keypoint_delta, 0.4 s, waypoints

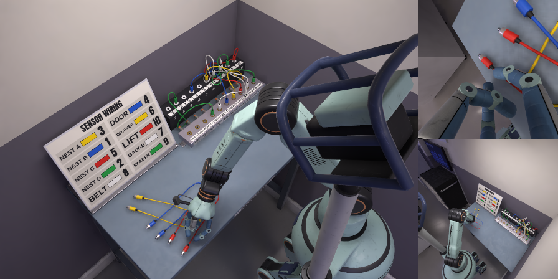R -55 1194 480, -32 77 -56, 39 64 66, 25, tips 0 28 102, 15 8 147, -15 8 147. Base. Camera 1240, 0 80 60, 100 0 0

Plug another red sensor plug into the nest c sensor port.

R488536484501502504497496498t500500500i501501499m499501501
